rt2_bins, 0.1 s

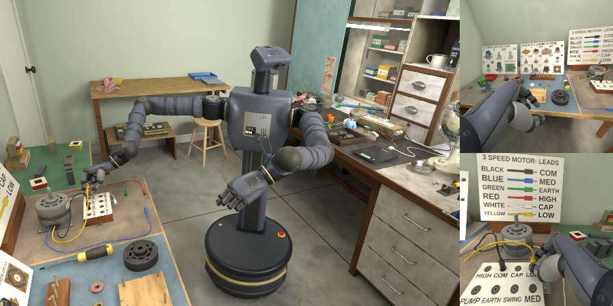R 574 -581 60, 63 -2 -78, 26 -94 23, 0, tips 17 39 123, 16 58 126, 7 45 63, -10 43 56, -22 42 51. L 723 -22 218, -14 -56 -82, -86 48 -18, 8, tips 15 -30 125, 15 -62 125, 6 -44 74, -10 -40 66, -21 -39 60. Base. Camera 1433 116 722, -89 -16 -43, -20 98 4

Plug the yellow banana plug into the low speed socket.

0 128 129 126 125 126 128 255 128 128 128 128 128 128 128 128 128 128 128 128 128 128 128 128 128 128 128 128 128 234 128 128 128 128 128 128 128 128 128 128 128 128 128 128 128 128 128 128
